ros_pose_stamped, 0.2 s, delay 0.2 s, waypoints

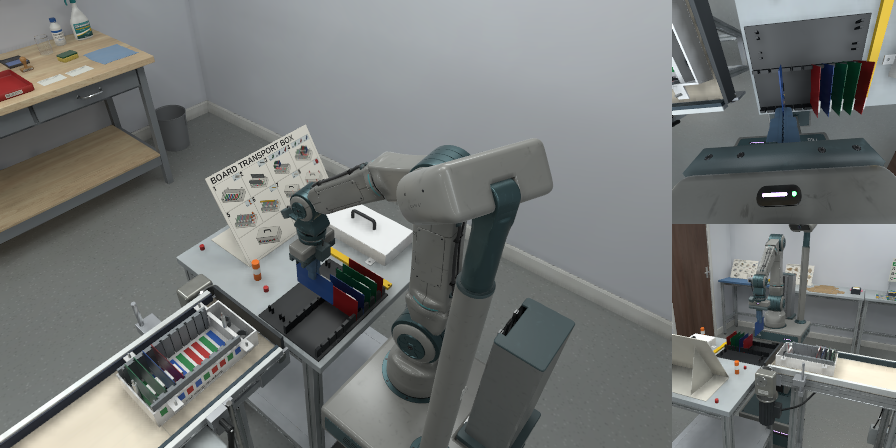R 371 20 199, 0 0 -100, 1 -100 0, 1. Base. Camera -246 622 1090, 51 -57 -65, -75 -67 -1
pose: {position: {x: 0.3709, y: 0.0197, z: 0.1986}, orientation: {x: 1.000, y: 0.006, z: 0.000, w: 0.001}}
gripper: {position: 0.0006}
base: {forward: 0.0000, left: 0.0000, turn_left: 0.000}

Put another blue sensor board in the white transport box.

pose: {position: {x: 0.4063, y: 0.1333, z: 0.2307}, orientation: {x: 1.000, y: 0.004, z: 0.001, w: -0.004}}
gripper: {position: 0.0000}
base: {forward: 0.0002, left: 0.0000, turn_left: 0.001}
